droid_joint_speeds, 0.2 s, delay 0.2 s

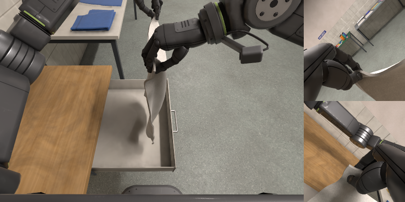R joints 94 51 -72 126 119 -48 -15, 361 -8 1160, 0 37 -93, 0 93 37, 0, tips 14 38 102, 13 50 105, 3 48 104, -11 43 102, -23 44 92. L joints 86 21 -59 64 115 -72 -48, 596 -5 1160, 5 -37 -93, -2 93 -37, 0, tips 16 -40 102, 20 -47 106, 3 -43 103, -10 -41 102, -23 -42 91. Torso joints 720. Base. Head 0 55. Camera 127 0 1379, 57 0 -82, 0 -100 0

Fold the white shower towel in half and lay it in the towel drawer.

[0.05, -0.02, 0.01, -0.03, 0.04, -0.02, 0.02, 1.00, 0.000, 0.000, 0.000, 0.000, 0.000, 0.000, 0.000, 0.000, 0.000, 0.000, 0.000, 0.000, 0.000, 0.000, 0.000, 0.04, -0.02, 0.00, -0.04, 0.01, -0.03, 0.01, 1.00, 0.000, 0.000, 0.000, 0.000, 0.000, 0.000, 0.000, 0.000, 0.000, 0.000, 0.000, 0.000, 0.000, 0.000, 0.000, -0.080, 0.000, 0.000, 0.00, 0.00, 0.00]
